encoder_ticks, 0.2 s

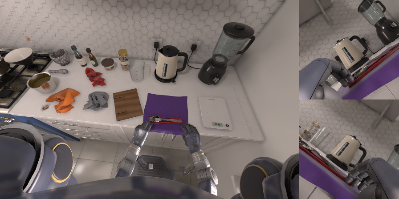R joints 20 -39 6 90 124 -54 -137, 324 -171 428, 73 22 -65, 62 20 76, 43, tips 15 19 124, 21 76 125, 4 77 125, -12 77 122, -28 78 109. L joints 23 -44 -20 88 -40 41 16, 323 35 429, 73 -23 -65, -62 20 -76, 43, tips 15 -18 124, 24 -76 125, 6 -77 125, -10 -40 66, -22 -39 59. Torso joints 725. Base. Head 6 57. Camera 99 6 1095, 54 5 -84, 10 -100 0
2274,1603,2119,3075,3462,1435,484,43,15,19,124,21,76,125,4,77,125,-12,77,122,-28,78,109,2313,1546,1826,3055,1594,2513,2227,43,15,-18,124,24,-76,125,6,-77,125,-10,-40,66,-22,-39,59,725,0,0,2048,2112,2699

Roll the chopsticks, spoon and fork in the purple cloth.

2274,1600,2121,3080,3461,1434,487,39,15,24,124,21,74,125,4,75,125,-12,72,122,-28,73,109,2309,1543,1828,3061,1593,2512,2228,39,15,-22,124,24,-73,125,6,-74,125,-10,-40,65,-21,-40,59,725,0,0,2048,2112,2699
